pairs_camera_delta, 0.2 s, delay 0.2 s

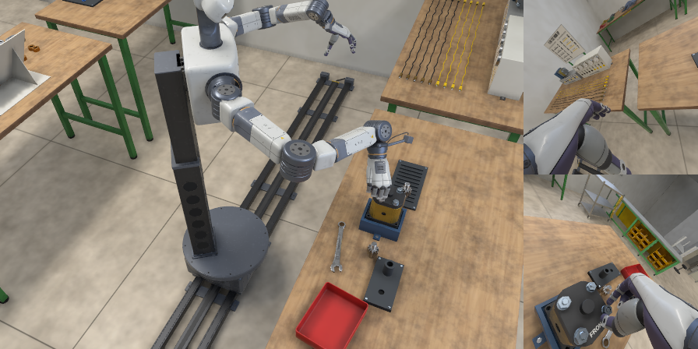R 397 69 1553, 4 69 73, 3 73 -69, 8, tips 15 30 125, 16 63 126, 6 43 74, -10 40 66, -21 39 60. L 330 -519 1953, 3 69 73, -99 14 -9, 96, tips 15 12 123, 21 -106 124, 4 -106 125, -13 -107 122, -28 -104 102. Base. Camera 1372, -3 -69 -73

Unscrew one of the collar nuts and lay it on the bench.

R: position x=-2 y=+0 z=+1 rotation rx=+0.8 ry=+11.9 rz=+13.8 grip=-8 thumb thumb_x=+1 thumb_y=+9 thumb_z=-2 index index_x=+1 index_y=-11 index_z=-3 middle middle_x=+0 middle_y=+1 middle_z=-2 ring ring_x=+0 ring_y=+0 ring_z=-2 little little_x=+0 little_y=+0 little_z=-2 | L: position x=+0 y=+0 z=+0 | base forward=+0 left=+0 turn_left=+0.0
